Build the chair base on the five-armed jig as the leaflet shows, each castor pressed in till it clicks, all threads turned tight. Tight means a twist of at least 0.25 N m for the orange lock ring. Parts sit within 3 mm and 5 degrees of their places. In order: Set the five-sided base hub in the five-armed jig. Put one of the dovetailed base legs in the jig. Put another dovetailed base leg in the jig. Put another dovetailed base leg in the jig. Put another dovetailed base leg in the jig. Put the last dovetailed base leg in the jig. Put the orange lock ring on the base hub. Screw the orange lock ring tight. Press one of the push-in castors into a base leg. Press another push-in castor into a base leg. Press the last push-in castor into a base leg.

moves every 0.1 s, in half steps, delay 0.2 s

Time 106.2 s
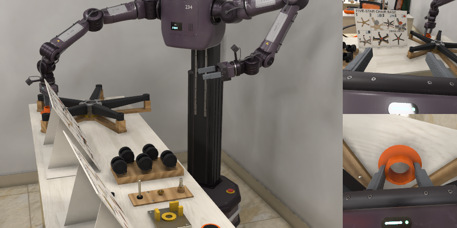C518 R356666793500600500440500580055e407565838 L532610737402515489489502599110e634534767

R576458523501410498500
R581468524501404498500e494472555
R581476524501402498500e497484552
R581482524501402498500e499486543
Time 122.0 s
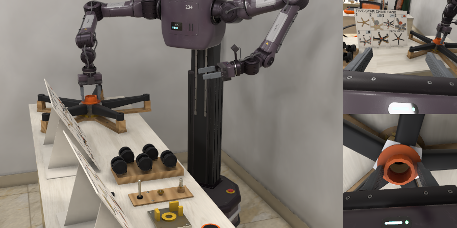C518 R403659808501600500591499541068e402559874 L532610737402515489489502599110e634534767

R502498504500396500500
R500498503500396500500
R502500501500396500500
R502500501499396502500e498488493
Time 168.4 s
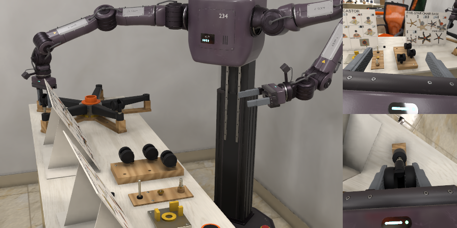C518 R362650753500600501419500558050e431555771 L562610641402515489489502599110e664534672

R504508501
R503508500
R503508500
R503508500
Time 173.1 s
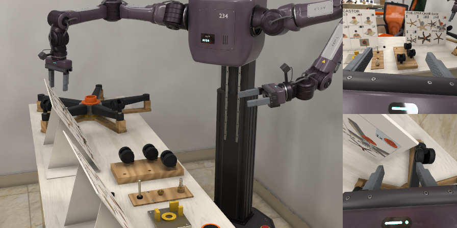C518 R382626740490600502414491549066e436548794 L562610641402515489489502599110e664534672

R601482430501462506500
R601492427500454503500
R599500423502446501500
R597506419502438501500 L502500501
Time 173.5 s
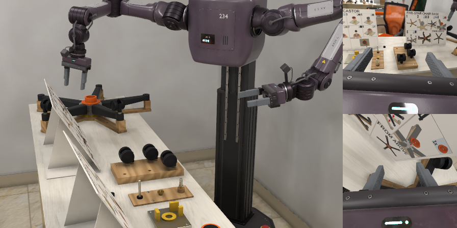C518 R403621725484599500406485529066e436544794 L562610641402515489489502599110e664534672

R595510418502434501500
R595516418503430503500
R595520415502424504500e497466415
R594522417499422504500e501480413
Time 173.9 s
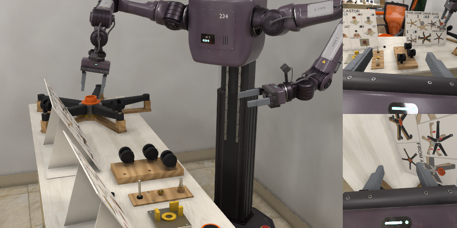C518 R424622708483598494403482485066e434537783 L562610641402515488489502599110e664534672

R594524417501424506500e502496409
R595526418502428507500e510494400
R594524419502430510500
R594522422504434511500
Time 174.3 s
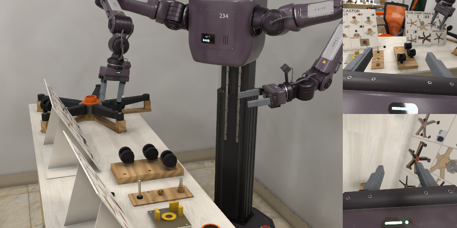C518 R445627689484598487428479434066e434533763 L563610641402515488489502599110e664534672

R598524425506438512500
R599522429507444513500
R598522433509450515500
R600522437510456516500
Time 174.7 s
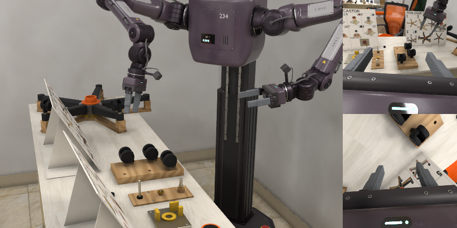C518 R466633671483597482472478407066e441531738 L563610641402515488489502599110e664534672

R599522442513462516500e604508391
R600520444516466515500
R600520447516470515500
R583528455514474514500
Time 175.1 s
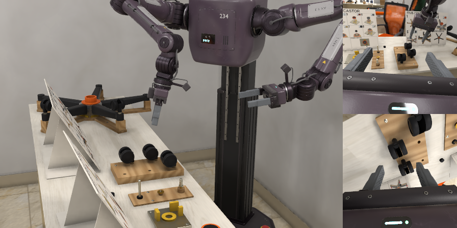C518 R488638656477596484508486401066e460532713 L563610641402515488489502599110e664534672

R555542465510480510500
R525546476506488505500
R500540490
R491526498
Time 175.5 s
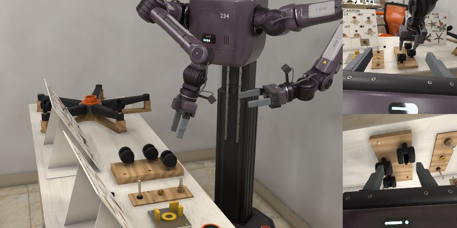C518 R506645645470595490528499404066e484539698 L563610641402514488489502599110e664534672

hold
R499500502
hold
hold
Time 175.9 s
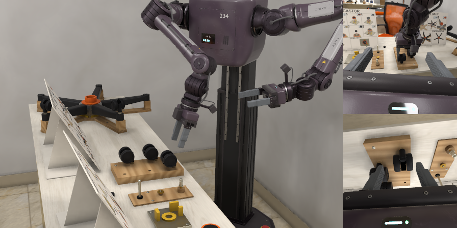C518 R506651643469595491530500405066e487543696 L562610641402515489489502599110e664534672

hold
hold
R495498506
R495498506
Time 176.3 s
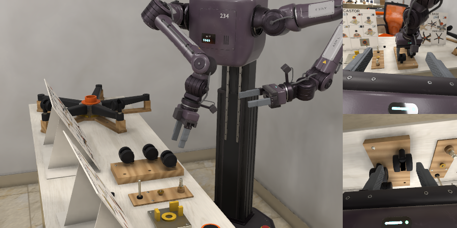C518 R506651643469595491530500405066e487544696 L563610641402515489489502599110e664534672

hold
hold
R494508495500498500500
R489520488
R484530487500498500500e500540497
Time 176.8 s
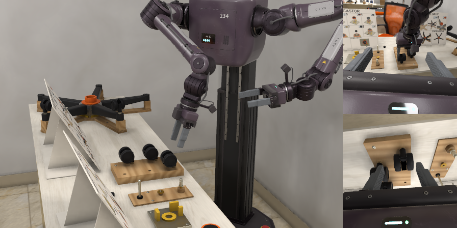C518 R505651643469595490530500405066e487544696 L563610641402515489489502599110e664534672

R483536489e493548499
R484540495e497542497
R487538497e501542498
R488540498e499548502
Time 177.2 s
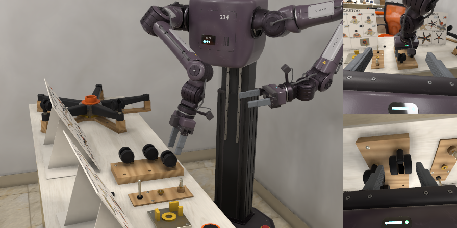C518 R502658640469595491531501405066e486551696 L563610641402515489489502599110e664534672

R486538499e497546503
R486532499e500540503
R490526500e499534504
R496516502e504518501
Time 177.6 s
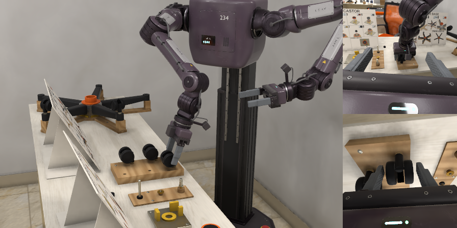C518 R499667639469595491531501405066e485560696 L563610641402515488489502599110e664534672

hold
hold
R499498502499500502472
R497498503
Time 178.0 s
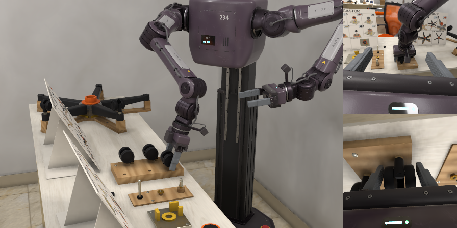C518 R498671639469595490531500405066e485564697 L563610641402515489489502599110e664534672

R499498504
hold
hold
hold
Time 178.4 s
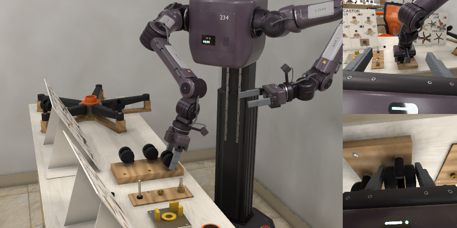C518 R498671639469594490531500405053e485564697 L563610641402515489489502599110e664534672

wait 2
R500480503
R500460503498500499500
R496442505497504497500
R488434506492510494500
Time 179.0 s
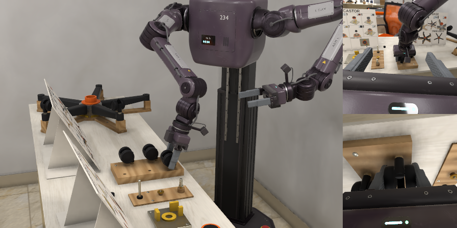C518 R498669639469594490531500405050e485563697 L563610641402515489489502599110e664534672

R468440510483526483500
R452454515472546474500
R437468521467560465500
R424478526465570461500
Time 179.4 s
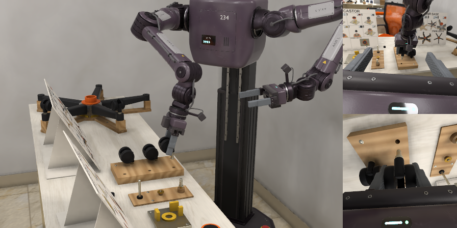C518 R495657640474595486521491403050e474554701 L563610641402514489489502599110e664534672

R417480533469578462500
R413480540477584465500
R411482546486586470500
R409482552489588476500
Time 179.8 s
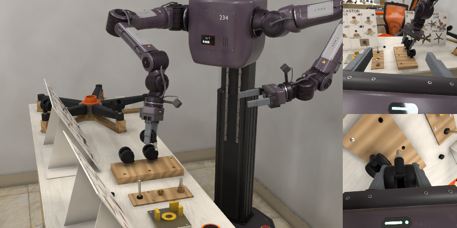C518 R476650646489595470456468416050e444555726 L562610641402515489489502599110e664534672

R409482558492590478500
R409480560492588478500
R418482560492582481500
R428484557493574484500
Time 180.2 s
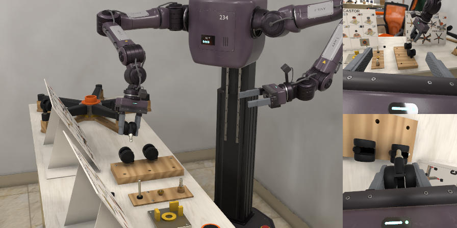C518 R459647656487594470412475459050e437557740 L563610641402515489489502599110e664534672

R440486549492564488500
R452488540493552489500
R463490532496540492500
R474494525497530495500
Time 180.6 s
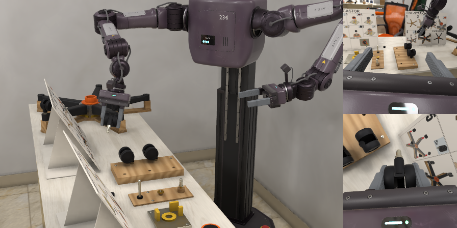C518 R441643669482594472403488520050e432558758 L563610641402515489489502599110e664534672

R487496516497516497500
hold
R500498500
hold
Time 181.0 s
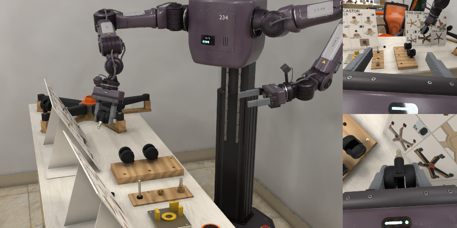C518 R437642673481595474408492538050e432558761 L563610641402515489489502599110e664534672

hold
B499498494
B496495483
R499498504500500500500 B492491470
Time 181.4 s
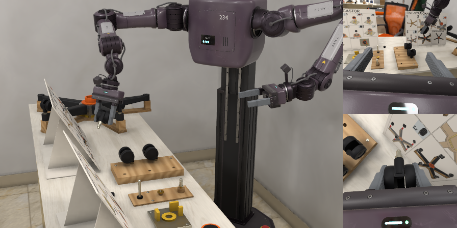C518 R436642673481595474408492538050e431558762 L562610641402515489489502599110e663534672

B489488459
B487485449
B485483441
B484481434
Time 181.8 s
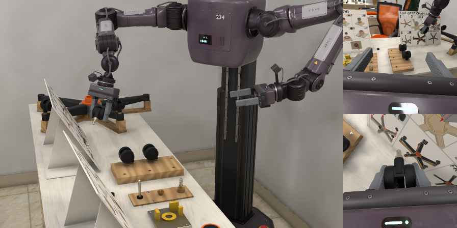C518 R429642688479595476411492546050e431558777 L552610646401514497497502600110e655534669

B482480429
B481479426
B481478425
B481479426
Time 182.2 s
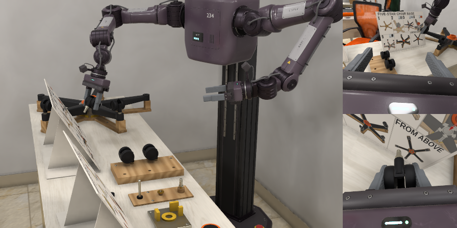C518 R415642727474595480422492562050e435558813 L527610661403515517517502598110e634534663

B482480429
B483481434
B485483441
B487486450
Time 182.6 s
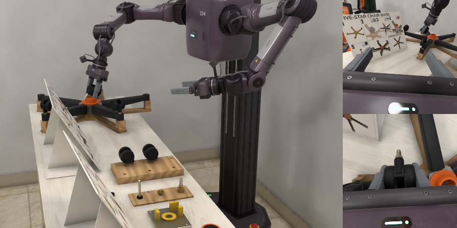C518 R410642774471595486439492579050e449558853 L504610684409515538539502592110e608534661

B490489460
B493492471
B496495483
hold
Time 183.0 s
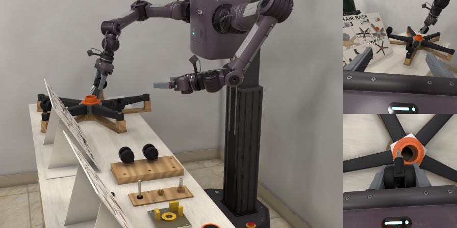C518 R413642807469595491452492587050e464558878 L492610703416515552553502585110e590534664

hold
R496496517496518499500 B500500500
R492496542491538498500
R484496570484556497500
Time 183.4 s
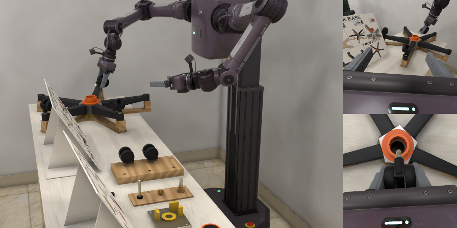C518 R414642813469595492454492589050e467558882 L489610707418515555556502583110e587534664

R479494589480574496500
R476494599477586494500
R477494605472592493500
R477492608469594490500
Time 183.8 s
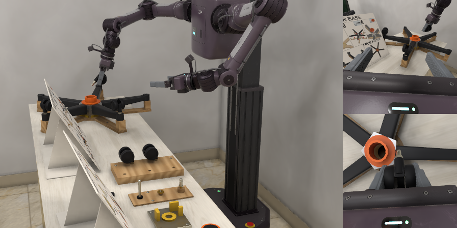C518 R410642826468595495495503600050e473559890 L490610707418515555556502583110e587534664

R481494603466594485500
R484494598463590475500
R488494591458584469500
R491496578458574463500e491494492
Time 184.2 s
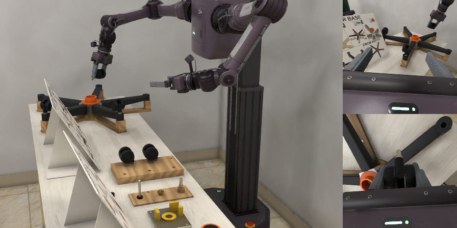C518 R405641850473596494563522575050e481559898 L489610707418515555556502583110e587534664

R497500567462564458500e467502473
R496510549468550463500e456510462
R501532534477534471500e453512454
R499532520490518484500e465512461
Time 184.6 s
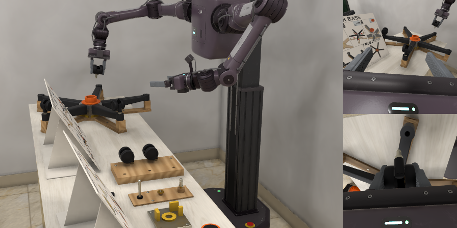C518 R403640868492596474597514520050e480559897 L489610707418515555556502583110e587534664

R501528508497508495500e482512478
R505518504e494504492
Re495502496
hold
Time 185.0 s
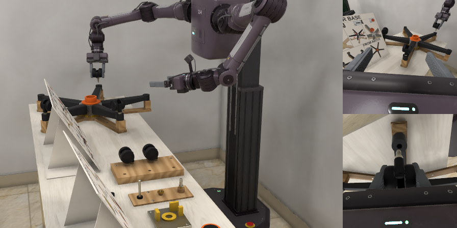C518 R402648873501593464600500502050e473561890 L489610707418515555556502583110e587534664

hold
hold
hold
R503496497
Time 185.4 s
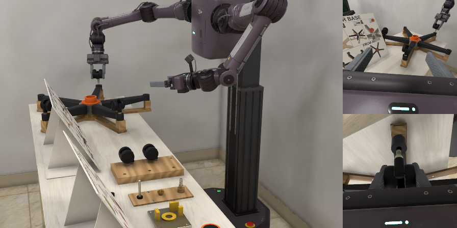C518 R402648873500593464600500502050e473561890 L489610707418515555556502583110e587534664

R504496495
hold
R504498498
hold
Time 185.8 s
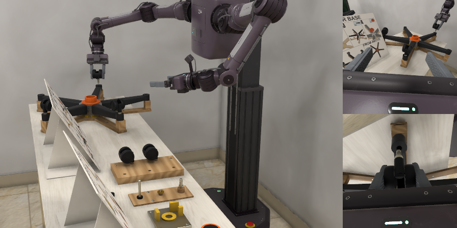C518 R402648872500593464600500502050e473561890 L489610707418515555556502583110e587534664

hold
R503498500
R504500501500502500500
R504504501
R503508503
R502508501
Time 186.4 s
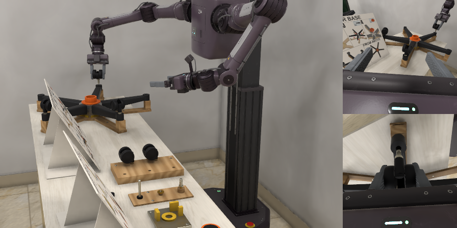C518 R403649872500593464600500501050e474562890 L489610707418515555556502583110e587534664

R503508500
R504508498
R504508498
R504508498500502500500
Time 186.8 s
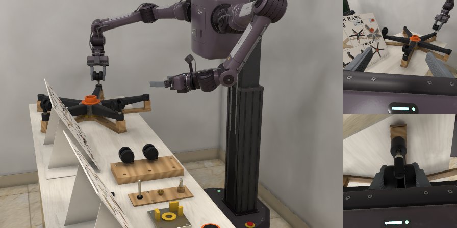C518 R403651873500593464600500501050e473563890 L489610707418515555556502583110e587534664

R506508499
R506508499
R506508499
R506508499
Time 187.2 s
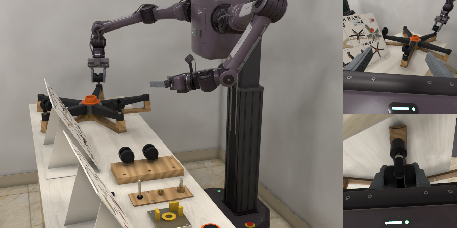C518 R403654873500593464600500500050e474564890 L489610707418515555556502583110e587534664

R504508498
R503508500
R503508500
R503514500
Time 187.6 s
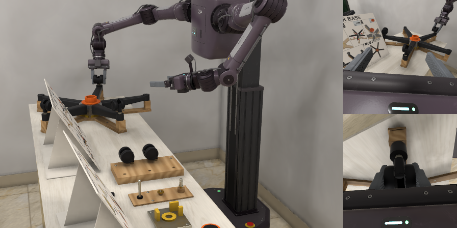C518 R403655872500593464600500500050e474564889 L489610707418515555556502583110e587534664

R503518500500500497500
R503522500
R499500502500500500500
R502500501
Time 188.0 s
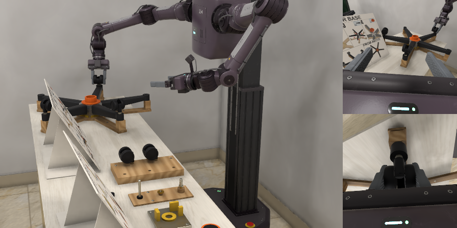C518 R403656873500593464600500500050e472565888 L490610707418514555556502583110e587534664

hold
hold
hold
hold
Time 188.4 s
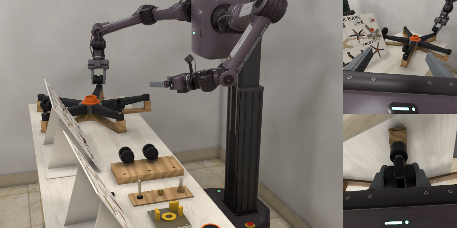C518 R403656873500593464600500500050e473565889 L489610707418515555556502583110e587534664

R503500500500502500516
R504502498
hold
R503500500
hold
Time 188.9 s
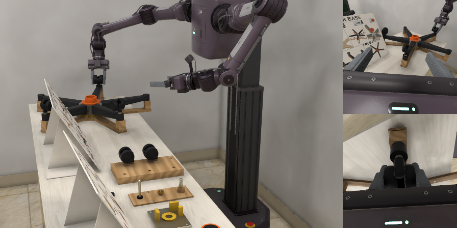C518 R403656873500593464600500500054e473565889 L489610707418515555556502583110e587534664

R504484501500500500500
R503462500
R503442500
R504430498
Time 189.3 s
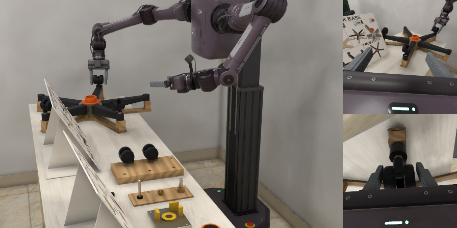C518 R403655872500593464600500500066e473564889 L489610707418515555556502583110e587534664

R502428491503502503500e513466516
R499432479509506508500e520466526
R500450462521512515500
R498474442531518522500
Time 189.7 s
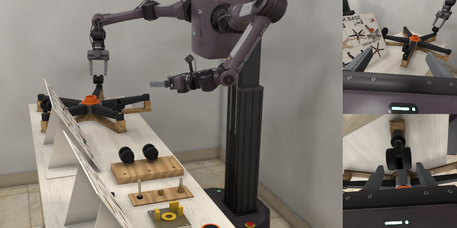C518 R403641872499594465600501499066e476558893 L489610707418515555556502583110e587534664

R497488425534520528500
R500494405528524528500
R507496390519526524500
R517498385507524516500
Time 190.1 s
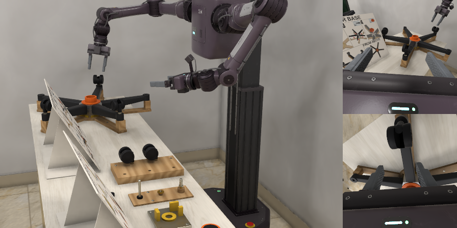C518 R402634857478597490597521487066e481556898 L490610707418515555556502583110e587534664

R524498382496520507500
R531498386489520501500e455502451
R537500385484520497500e458502450
R541498386483518496500e462508451
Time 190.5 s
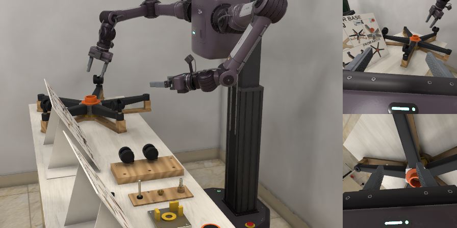C518 R405634835467594499591531473066e475557892 L489610707418515555556502583110e587534664

R546500390483518496500e465508448
R547500401485516496500
R543498416488514496500
R533498437490510497500
